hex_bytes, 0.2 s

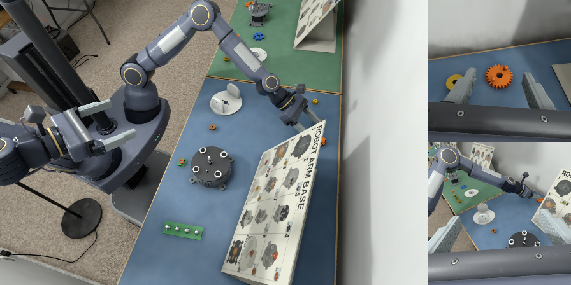R -262 434 360, 73 28 62, 65 1 -76, 110. L 284 753 532, 70 53 -48, -57 -1 -82, 65. Base. Camera 813, -8 84 54, 100 9 0

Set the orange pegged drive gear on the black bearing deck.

8008008008008008000007E980C8767DC7FD817687800800800
